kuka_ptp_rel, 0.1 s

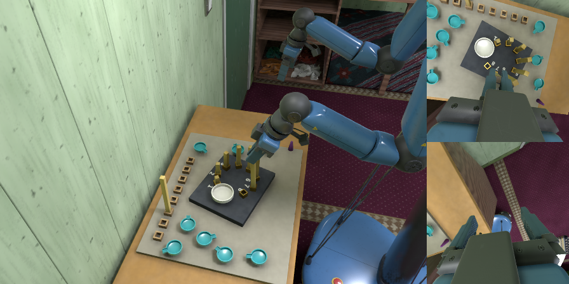R joints -2 10 103 0 -103 2, 523 -200 153, 17 0 -98, 0 -100 0, 94. L joints 18 -9 127 4 -92 -3, 441 317 183, 43 7 -90, 24 -97 4, 12. Torso joints 830. Camera 175 1003 935, 36 -63 -69, -88 -47 -3

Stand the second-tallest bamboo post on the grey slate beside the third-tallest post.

R: PTP_REL {A1 -0.02, A2 0.07, A3 -0.12, A4 -0.01, A5 0.03, A6 0.01}
L: PTP_REL {A1 -0.07, A2 -0.46, A3 -0.38, A4 -0.01, A5 1.25, A6 -0.09}
L: GRIP(0.4)
